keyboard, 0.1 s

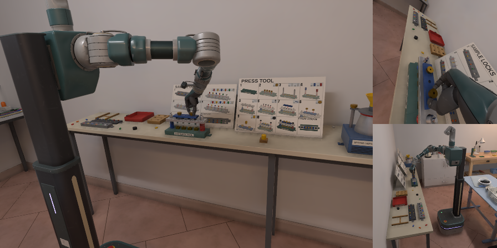R 3 329 1193, 1 100 -1, -54 1 84, 14, tips 15 27 124, 15 68 126, 7 45 62, -10 43 56, -22 42 51. Base. Camera 457, -2 31 95, 100 8 0

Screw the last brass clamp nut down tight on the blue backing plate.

> q11 z5 index 0 1 0 middle 0 -1 3 ring 0 -1 1 little 0 0 1
